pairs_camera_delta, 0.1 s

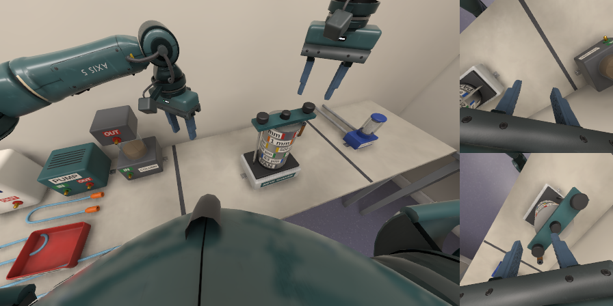R 200 -146 360, 0 64 77, -92 -30 25, 50. L -131 -62 437, -1 65 76, -87 -37 31, 50. Base. Head -7 50. Camera 552, 0 -64 -77

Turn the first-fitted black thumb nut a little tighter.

R: position x=+19 y=-9 z=+35 rotation rx=+0.3 ry=-6.1 rz=-7.2 | L: position x=+0 y=+0 z=+0 | base forward=+0 left=+0 turn_left=+0.0 | head pan=-0.1 tilt=+0.0
